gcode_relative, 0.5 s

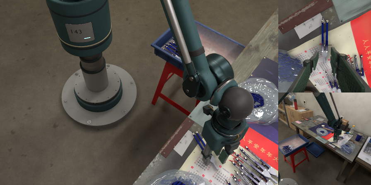R 807 478 789, 10 3 -99, -30 95 0, 42. Camera 1083 197 1635, -55 5 -83, 9 100 0

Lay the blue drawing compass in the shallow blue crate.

G91 G1 X0.1 Y-0.1 Z-7.4 A0.0 B0.0 C0.0 S10.3
